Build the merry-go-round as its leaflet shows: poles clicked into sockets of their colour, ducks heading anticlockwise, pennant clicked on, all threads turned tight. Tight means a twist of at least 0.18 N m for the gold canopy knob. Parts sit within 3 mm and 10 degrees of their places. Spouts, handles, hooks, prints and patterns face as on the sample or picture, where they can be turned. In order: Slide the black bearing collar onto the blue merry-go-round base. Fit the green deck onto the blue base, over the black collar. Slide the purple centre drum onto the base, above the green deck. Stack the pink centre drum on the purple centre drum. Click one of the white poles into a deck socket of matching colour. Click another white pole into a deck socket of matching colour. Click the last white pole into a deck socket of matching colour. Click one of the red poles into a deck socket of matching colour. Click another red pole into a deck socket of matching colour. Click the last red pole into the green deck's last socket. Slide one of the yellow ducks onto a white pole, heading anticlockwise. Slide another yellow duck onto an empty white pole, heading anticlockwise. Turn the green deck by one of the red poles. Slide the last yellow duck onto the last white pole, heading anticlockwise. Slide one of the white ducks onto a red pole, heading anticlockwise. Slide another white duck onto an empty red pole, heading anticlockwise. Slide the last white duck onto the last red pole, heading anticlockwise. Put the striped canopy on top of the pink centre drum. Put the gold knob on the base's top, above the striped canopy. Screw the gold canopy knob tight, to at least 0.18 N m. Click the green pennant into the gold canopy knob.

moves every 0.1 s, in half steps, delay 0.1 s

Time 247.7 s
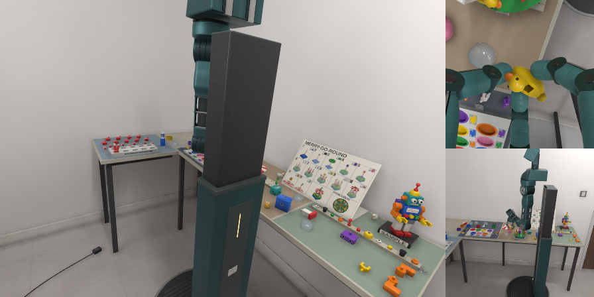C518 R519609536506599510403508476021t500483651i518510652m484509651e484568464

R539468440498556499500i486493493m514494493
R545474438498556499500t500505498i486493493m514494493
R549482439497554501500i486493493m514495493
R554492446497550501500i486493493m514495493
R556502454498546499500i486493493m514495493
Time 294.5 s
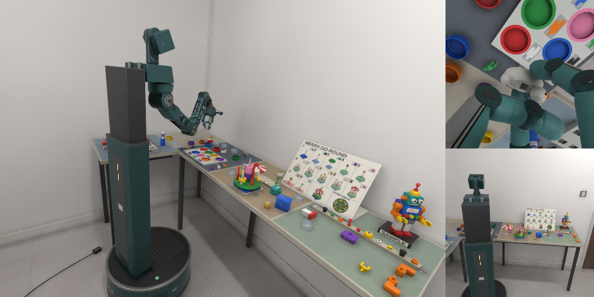C518 R485597658498600502423500436029t500530606i517510653m483510653e454592609

R594506426500528500500
R589504422500530500500
R583502419500530500500
R579502415500530500500
R577504411500530500500
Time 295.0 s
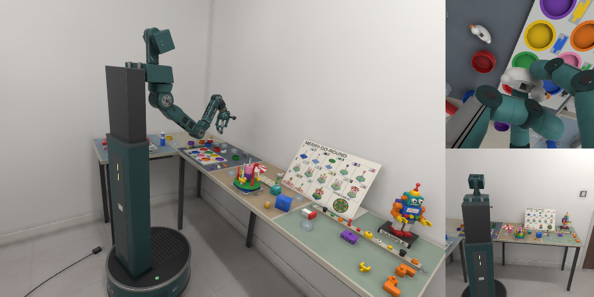C518 R508599639497600503410499457029t500530606i517510653m483510653e465592600

R572502408500532500500
R567502407499534501500
R562502404499534501500
R559500402500534500500
R554500400500534500500
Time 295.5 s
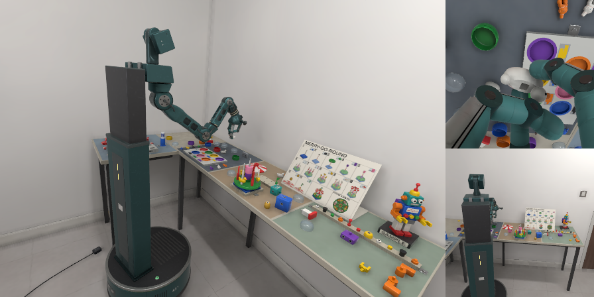C518 R528599611497600504401497490029t500530606i517510653m483510653e477592584

R550502399500534500500
R546502398500536500500
R543502398500538500500
R540504395500538500500
R537506395500536500500
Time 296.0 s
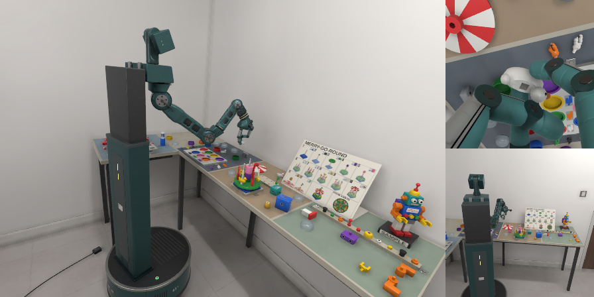C518 R541600586498600506402497520029t500530606i517510653m483510653e483591573

R533506394500536500500
R530506394500538500500
R530506394499538499500
R529508393497536500500
R525510397499534501500
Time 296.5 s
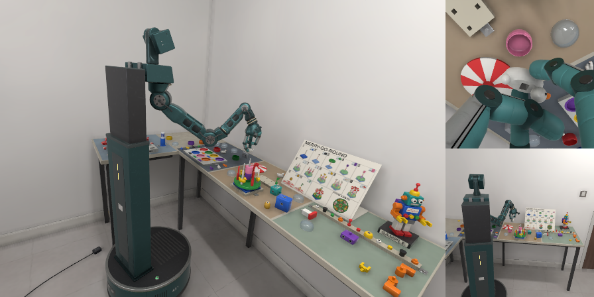C518 R550602557500600507415496553029t500530606i517510653m483510653e487589558

R522508406500532500500
R517506429499524499500
R511504453499516499500
R505502477499510499500
hold
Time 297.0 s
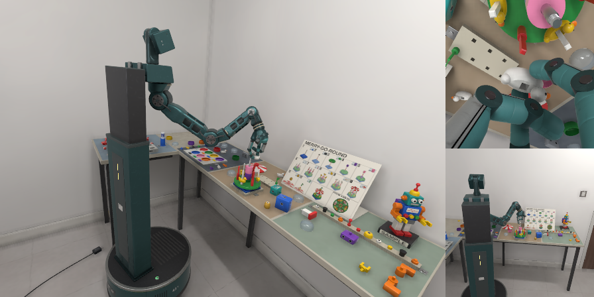C518 R555604535501600507432496573029t500530606i517510653m483510653e490585547

hold
hold
R496512499499498501500
R494526497
R494532497
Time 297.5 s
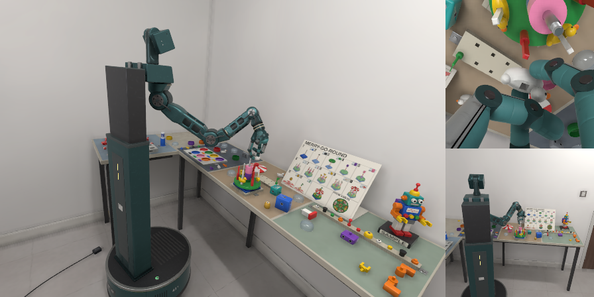C518 R555605534501600506432496574029t500530606i517510653m483510653e490586547

R496532499499500501500
R497526500
R499520501
R500514500
R500510500
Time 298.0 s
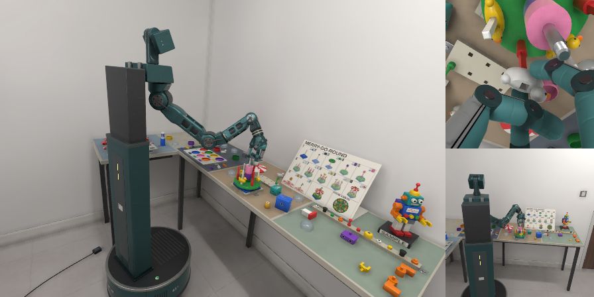C518 R554612533500600505432496573029t500530606i517510653m483510653e487590547

hold
hold
hold
R500522500
R500542500
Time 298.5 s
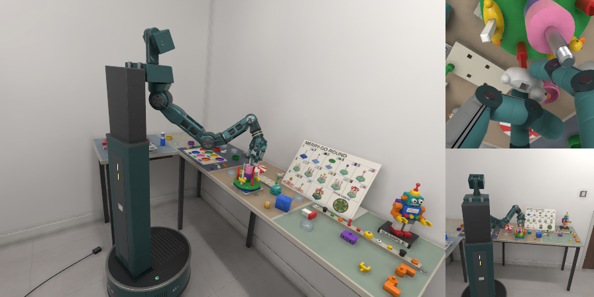C518 R554614533500600505432496573029t500530606i517510653m483510653e486590547

R499544501
R500532500
R500518500
hold
R500502500t500499500m502499499
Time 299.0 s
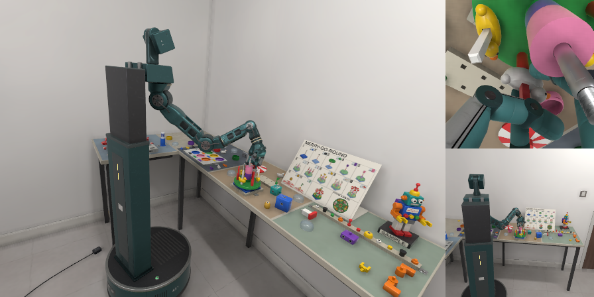C518 R554623533500600505432496574029t500530606i517510653m483510653e483594547

Rm503498498
Rt500498500i504502500m496502499
Rt500499501i504502499
Rt500500501m496502499
Rt500501501i505503500m496502500
